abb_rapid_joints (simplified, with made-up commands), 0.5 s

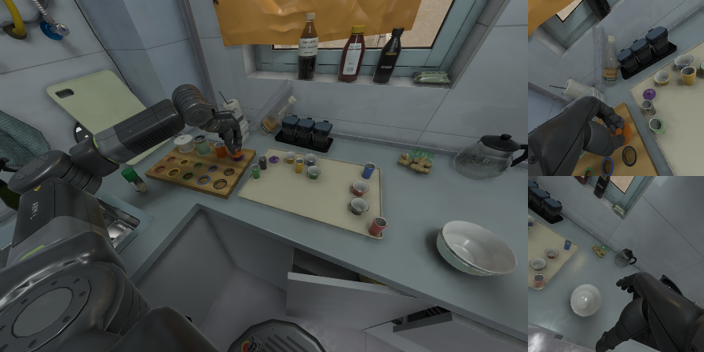R joints 114 63 -67 121 83 -98 56, 444 -255 1054, 0 0 -100, 100 0 0, 96, tips 15 -12 123, 21 106 124, 4 106 125, -13 107 122, -28 104 102. L joints 87 80 -66 111 67 -75 44, 503 413 922, 1 -1 -100, -98 -21 -1, 6, tips 15 -34 124, 24 -55 126, 6 -55 125, -10 -42 56, -22 -42 51. Torso joints 187. Base. Head 32 37. Camera 145 46 1272, 58 42 -70, 52 -85 -8
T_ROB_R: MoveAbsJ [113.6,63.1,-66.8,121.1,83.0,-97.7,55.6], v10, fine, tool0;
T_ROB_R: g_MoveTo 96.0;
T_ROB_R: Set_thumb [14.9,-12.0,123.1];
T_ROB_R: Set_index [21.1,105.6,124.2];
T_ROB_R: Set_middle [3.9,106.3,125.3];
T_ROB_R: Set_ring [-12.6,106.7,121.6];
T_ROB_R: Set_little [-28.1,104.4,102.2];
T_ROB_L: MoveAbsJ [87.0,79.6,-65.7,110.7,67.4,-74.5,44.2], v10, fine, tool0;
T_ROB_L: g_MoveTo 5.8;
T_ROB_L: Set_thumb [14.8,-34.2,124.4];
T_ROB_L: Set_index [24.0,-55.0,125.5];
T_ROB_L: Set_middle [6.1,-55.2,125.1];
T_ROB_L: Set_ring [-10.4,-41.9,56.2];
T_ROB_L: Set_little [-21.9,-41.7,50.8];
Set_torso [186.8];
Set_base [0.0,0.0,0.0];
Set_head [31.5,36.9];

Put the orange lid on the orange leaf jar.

T_ROB_R: MoveAbsJ [113.3,63.1,-67.0,121.2,82.9,-97.4,55.6], v10, fine, tool0;
T_ROB_L: MoveAbsJ [89.3,78.2,-67.1,89.6,69.6,-70.1,31.3], v300, fine, tool0;
T_ROB_L: g_MoveTo 0.0;
T_ROB_L: Set_thumb [16.1,-46.5,120.4];
T_ROB_L: Set_index [22.4,-48.0,123.5];
T_ROB_L: Set_middle [5.5,-49.5,122.3];
T_ROB_L: Set_ring [-10.6,-42.1,56.1];
T_ROB_L: Set_little [-21.2,-40.9,51.2];
Set_torso [188.3];
Set_base [0.1,0.2,0.0];
